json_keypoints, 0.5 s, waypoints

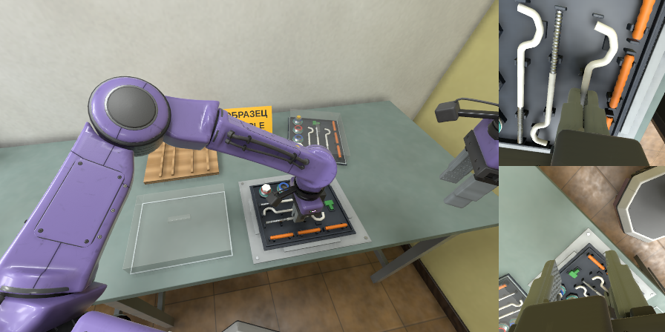R 440 -299 1110, 0 0 -100, -98 20 0, 50. L 447 -50 894, 0 0 -100, -92 -39 0, 6. Base. Camera 127 17 1433, 65 15 -74, 22 -98 0
{"right": {"points": [440.5, -299.1, 1229.6, 474.6, -306.2, 1109.5, 406.1, -292.3, 1109.6]}, "left": {"points": [447.0, -49.6, 1014.0, 435.7, -54.8, 893.9, 459.2, -44.8, 894.0]}, "base": [0.0, 0.0, 0.000]}

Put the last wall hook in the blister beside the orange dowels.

{"right": {"points": [440.7, -299.0, 1229.5, 474.7, -306.1, 1109.5, 406.3, -292.2, 1109.6]}, "left": {"points": [447.4, -50.4, 996.5, 438.8, -54.5, 876.5, 457.2, -46.7, 876.6]}}
